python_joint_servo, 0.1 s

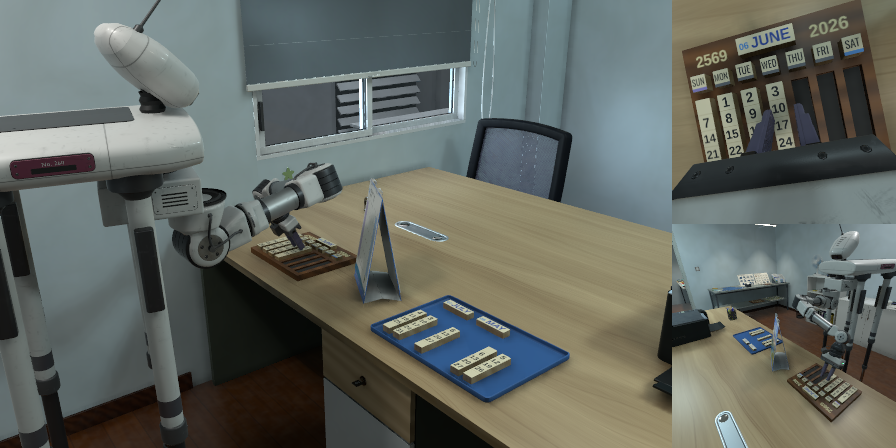R joints -14 102 -108 97 -109 75 101, 612 482 808, 46 12 -88, 25 -97 0, 29. Torso joints 570. Base. Camera 64 -1351 1558, 33 88 -34, 93 -36 -3
arm.servo_j([-0.241, 1.778, -1.881, 1.685, -1.900, 1.303, 1.762])
arm.gripper.move(0.029)
torso.move(0.570)
base.move(0.000, 0.000, 0.000)

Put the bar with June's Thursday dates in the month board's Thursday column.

arm.servo_j([-0.118, 1.825, -1.842, 1.833, -1.866, 1.312, 1.771])
